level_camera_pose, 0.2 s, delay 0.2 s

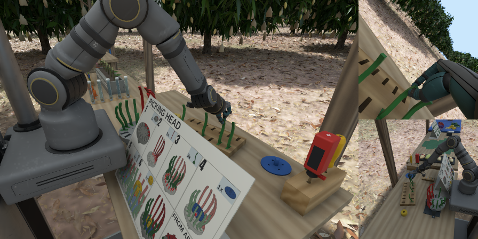R 173 352 675, 22 95 24, 65 -32 69, 0, tips 13 29 105, 14 46 106, 5 37 62. Base. Camera 479, 0 46 89, 100 0 0
R543588419522595524565468569000t500500500i500500500m500500500 B500500500

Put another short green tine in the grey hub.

R543581419t501509497i502490497m500500497
